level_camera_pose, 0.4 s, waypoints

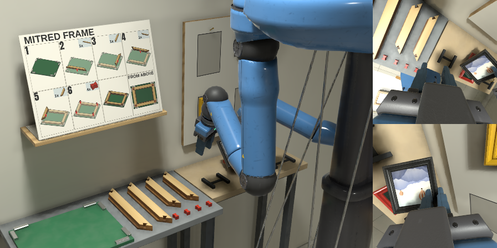R 211 801 1734, -26 81 53, -35 -59 73, 15. L 71 757 1521, -13 94 31, 61 -17 77, 36. Camera 946, 1 40 92, 100 -1 0
R553700683474581553465441573015 L518689630487594531561483577036

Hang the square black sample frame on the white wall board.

R557689690470570565436435540000
